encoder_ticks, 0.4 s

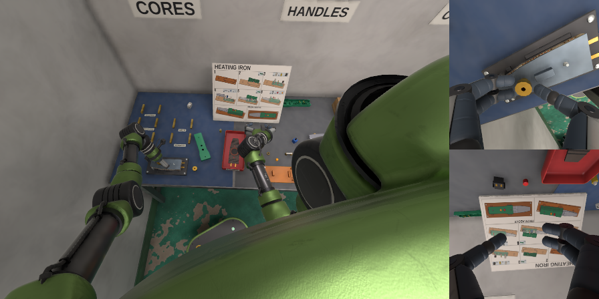R joints 13 -16 104 -63 -62 -36, 476 -430 150, 72 -39 -57, 46 89 -3, 53, tips 0 -36 133, 12 35 134, -12 35 134. L joints -12 34 39 22 -103 38, 575 80 48, 5 3 -100, -89 -45 -5, 28, tips 0 23 130, 12 -22 131, -12 -21 130. Torso joints 750. Base. Head -28 63. Camera 89 -31 944, 39 -21 -89, -48 -88 0
2192,1862,3226,1328,1341,1641,53,0,-36,133,12,35,134,-12,35,134,1912,2435,2493,2303,881,2477,28,0,23,130,12,-22,131,-12,-21,130,750,0,0,2048,1724,2767

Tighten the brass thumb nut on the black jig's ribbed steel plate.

2192,1863,3226,1328,1341,1642,53,0,-36,133,12,34,134,-12,35,133,1942,2290,2730,2479,1140,3058,28,0,23,130,12,-22,131,-12,-21,130,750,0,0,2048,1724,2767
